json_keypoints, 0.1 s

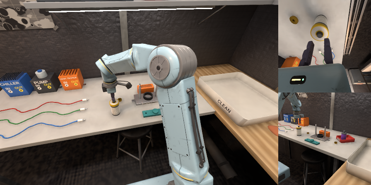R 531 202 983, 0 0 -100, -100 0 0, 29. Base. Head -12 40. Camera 23 166 1426, 75 -16 -64, -21 -98 0
{"arm": {"points": [531.1, 201.2, 1102.8, 556.1, 201.5, 982.9, 506.8, 201.8, 982.7]}, "base": [0.0, 0.0, 0.000], "head": [-0.215, 0.692]}

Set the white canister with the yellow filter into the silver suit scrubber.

{"arm": {"points": [533.6, 200.6, 1082.9, 558.5, 200.9, 963.0, 509.2, 201.1, 962.9]}, "head": [-0.216, 0.692]}
